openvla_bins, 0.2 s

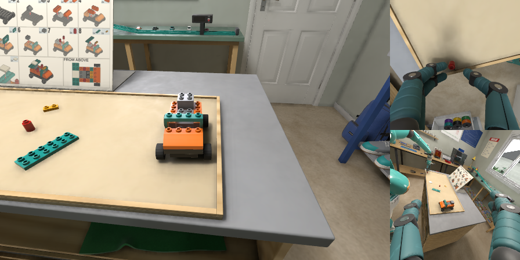R 257 -178 -39, -82 -12 57, 40 -82 41, 126, tips 0 -75 146, 12 74 147, -12 74 147. L -671 20 289, 1 82 57, 91 23 -34, 30, tips 0 24 145, 12 -23 147, -12 -23 147. Base. Head 5 35. Camera 240, 0 -81 -58

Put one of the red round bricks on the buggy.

128 128 128 128 128 128 255 128 128 128 128 128 128 128 128 128 126 135 134 128 128 128 61 128 128 128 128 128 128 128 128 128 128 128 128 128 128
